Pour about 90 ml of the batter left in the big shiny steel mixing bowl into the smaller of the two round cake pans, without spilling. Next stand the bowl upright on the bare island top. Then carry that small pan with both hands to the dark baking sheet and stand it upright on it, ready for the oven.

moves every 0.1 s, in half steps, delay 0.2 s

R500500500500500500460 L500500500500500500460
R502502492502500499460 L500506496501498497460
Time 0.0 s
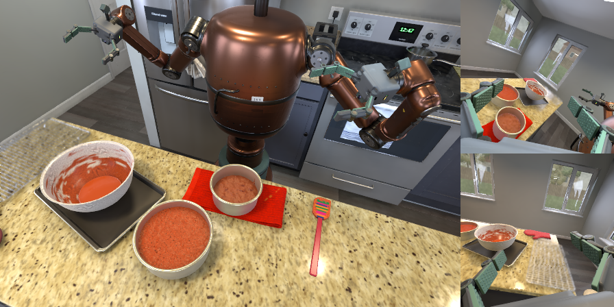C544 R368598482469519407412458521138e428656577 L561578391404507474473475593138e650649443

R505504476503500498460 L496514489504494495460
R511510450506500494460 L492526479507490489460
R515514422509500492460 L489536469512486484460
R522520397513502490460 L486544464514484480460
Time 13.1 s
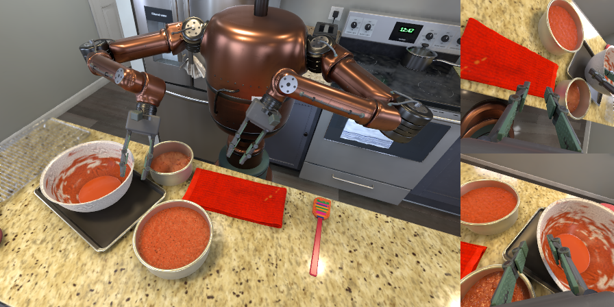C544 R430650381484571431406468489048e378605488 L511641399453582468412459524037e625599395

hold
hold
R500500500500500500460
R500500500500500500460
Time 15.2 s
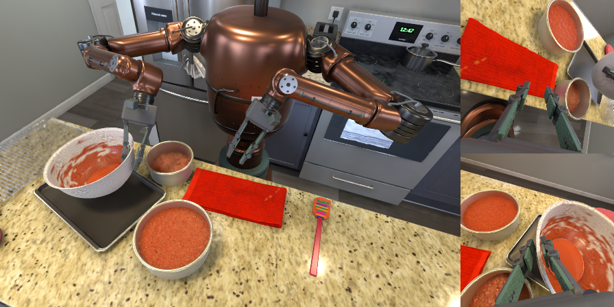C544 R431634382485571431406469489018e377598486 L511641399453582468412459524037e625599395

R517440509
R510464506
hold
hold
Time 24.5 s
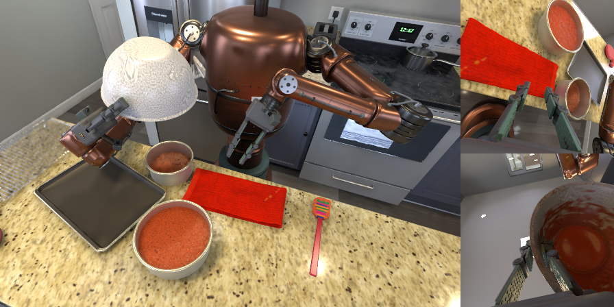C544 R439583380573434481534510594018e408653475 L511641399453582468412459524037e625599395

R472468504471534486500
R473468506471534486500
R474472508472532488500
R475474510475528489500
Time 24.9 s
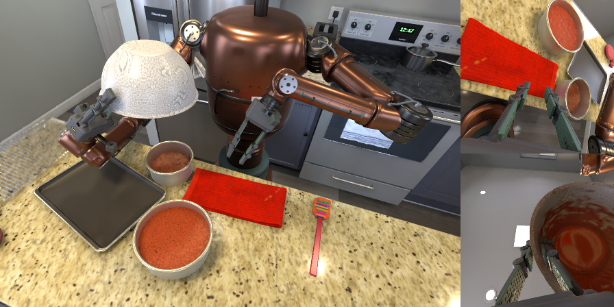C544 R433578380565426481554527580018e414657472 L511641399453582468412459524037e625599395

R480478509479524491500
R484480509483520491500
R489486509489514493500
R492490507493510492500
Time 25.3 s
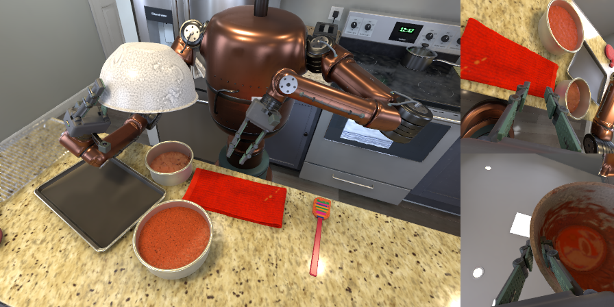C544 R430575382559421483566535567018e418658471 L511641399453582468412459524037e625599395

R497494502499504494500
R502498499504498495500
R507502496511492498500e497500499
R513506495517486502500e492498502
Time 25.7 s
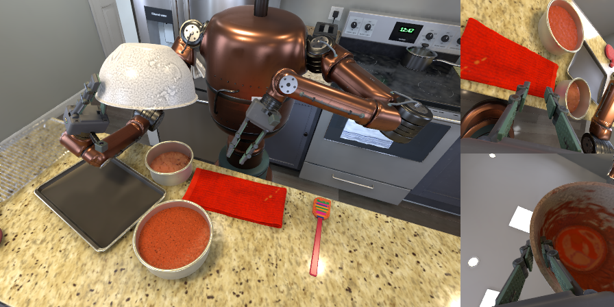C544 R428574383556419484571538559018e420659470 L511641399453582468412459524037e625599395

R518510492523480503500
R523514491527476503500
R527518491530472504500
R527522491534470506500
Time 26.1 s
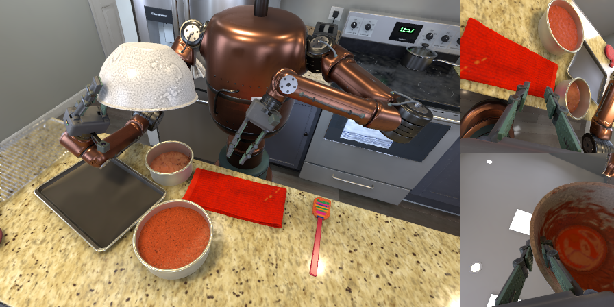C544 R430575382559421483565534568018e418658470 L511641399453582468412459524037e625599395

R529524495535468508500
R529526497537466509500
R530526499537466509500
R529526502537468509500
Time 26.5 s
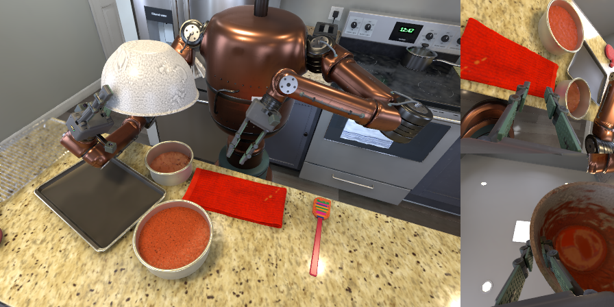C544 R434579380566427481550524583018e413656473 L511641399453582468412459524037e625599395

R527524503535470508500
R525522507531472505500
R520518507528474505500
R517516506524478505500
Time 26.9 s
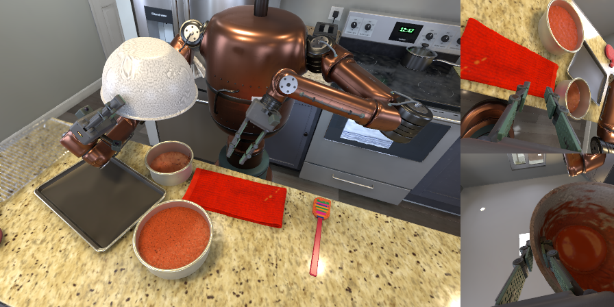C544 R439584380573434481533509594018e408653475 L511641399453582468412459524037e625599395

R515510505518484503500
R509506504513490502500
R505500501507498500500
R500494500502502499500
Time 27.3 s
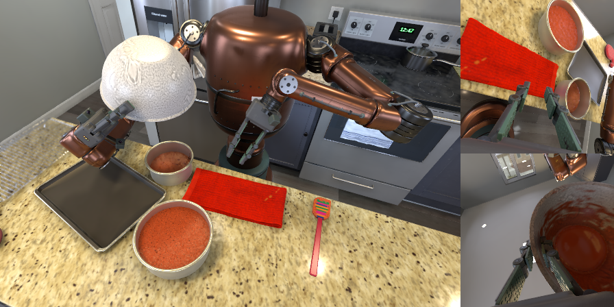C544 R442587381577438483521499598018e405651476 L511641399453582468412459524037e625599395

R495490499496508498500
R489484497491514496500
R485480495485520495500
R483476494480524493500
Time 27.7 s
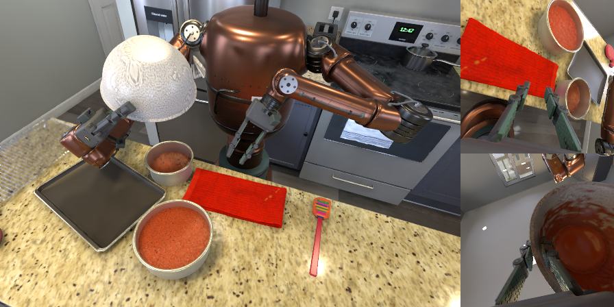C544 R441586381577438483522500597018e406651476 L511641399453582468412459524037e625599395

R478474494476528491500
R475472496472530488500
R473468497472532488500
R472468500470534487500
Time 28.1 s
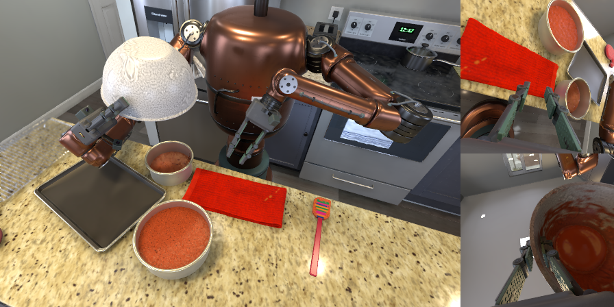C544 R438583380572434481536513592018e409654475 L511641399453582468412459524037e625599395

R472468504471534486500
R472470507471534486500
R473472509472532488500
R475474510475528489500
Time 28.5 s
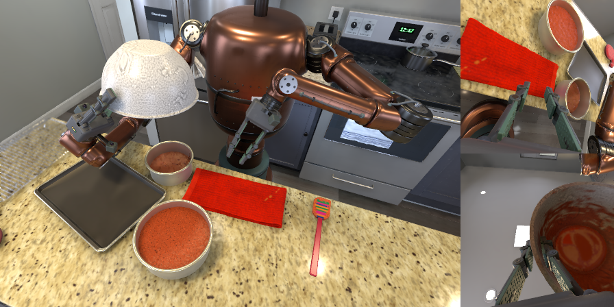C544 R434579380566427481552525582018e413656473 L511641399453582468412459524037e625599395

R480478509479524491500
R484480509483520491500
R488484507489514493500
R492488507493510492500
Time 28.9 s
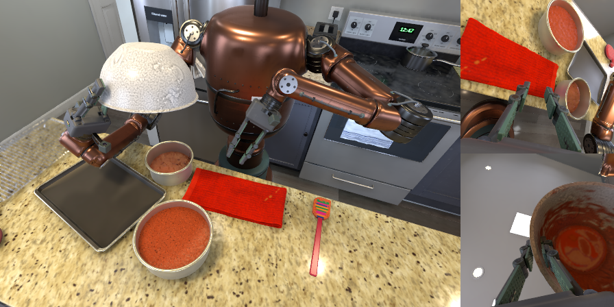C544 R429575382559421483567536565018e419658470 L511641399453582468412459524037e625599395

hold
hold
R500496500
hold
